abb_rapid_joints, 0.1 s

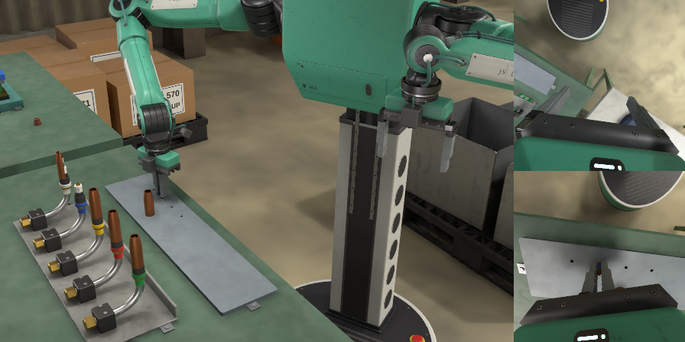R joints 63 81 -104 124 -119 60 -121, 354 -404 22, 0 0 -100, 13 99 0, 9. L joints 90 65 -76 130 99 -101 66, 426 281 331, 0 0 -100, 0 100 0, 110. Torso joints 733. Base. Camera 1501 606 884, -75 -47 -47, -52 85 -1
T_ROB_R: MoveAbsJ [63.3,80.9,-103.9,124.2,-118.7,60.2,-121.2], vmax, fine, tool0;
T_ROB_R: g_MoveTo 8.5;
T_ROB_L: MoveAbsJ [90.2,65.1,-76.1,130.1,99.1,-100.7,66.0], vmax, fine, tool0;
T_ROB_L: g_MoveTo 110.0;
Set_torso [733.4];
Set_base [0.0,0.0,0.0];

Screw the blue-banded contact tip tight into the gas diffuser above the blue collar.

T_ROB_R: MoveAbsJ [63.3,81.0,-103.8,124.4,-118.7,60.4,-121.2], vmax, fine, tool0;
T_ROB_R: g_MoveTo 0.1;
Set_base [0.0,0.1,0.0];
